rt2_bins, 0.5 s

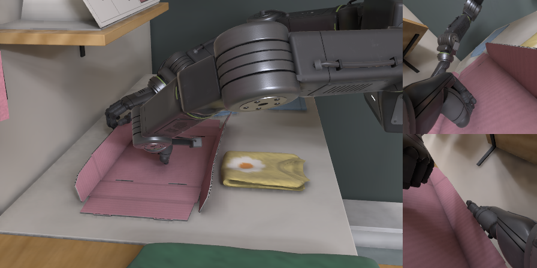R 644 -68 28, 28 19 -94, 77 54 34, 0, tips 54 80 67, 19 69 88, 4 71 93, -11 66 89, -26 58 76. L 531 39 12, 6 -33 -94, -16 93 -33, 0, tips 18 -37 67, 14 -40 105, 5 -36 62, -8 -34 56, -19 -32 51. Base. Camera 326 925 429, 13 -92 -37, -99 -14 -1

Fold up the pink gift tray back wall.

0 112 128 127 129 128 127 255 128 128 128 128 126 128 128 128 128 128 128 128 128 128 128 128 128 128 128 128 128 255 128 128 128 128 128 128 128 128 128 128 128 128 128 128 128 128 128 128
